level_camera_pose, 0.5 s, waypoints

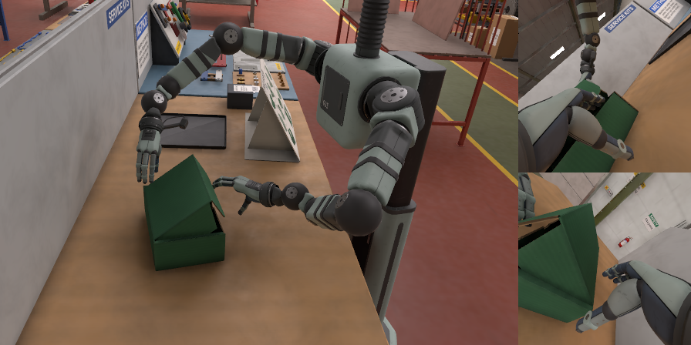R -242 623 1055, 1 97 -24, 1 -24 -97, 81, tips 12 -10 103, 18 82 106, 4 90 105, -10 90 102. L -37 682 1049, -60 76 24, 70 65 -29, 81, tips 13 11 103, 18 -89 104, 4 -90 105, -10 -92 102. Base. Camera 747, 3 49 87, 100 -7 0
R439656514501597476501476403081t500500500i500500500m500500500r500500500 L491670512440576524570565471081t500500500i500500500m500500500r500500500 B500500500

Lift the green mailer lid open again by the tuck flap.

R460648515499598481489481402081i499506499 Lm500501500r500501500
